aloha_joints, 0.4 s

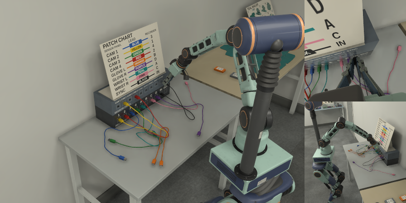R joints 24 41 24 93 -8 19 -18, 709 -16 147, 52 15 -84, 28 -96 0, 11. Torso joints 330. Base. Camera -663 936 1149, 70 -44 -57, -53 -85 0
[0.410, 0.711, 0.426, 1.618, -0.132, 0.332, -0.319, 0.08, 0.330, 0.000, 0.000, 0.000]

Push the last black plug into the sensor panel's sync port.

[0.401, 0.724, 0.422, 1.591, -0.134, 0.346, -0.318, 0.00, 0.330, 0.000, 0.000, 0.000]
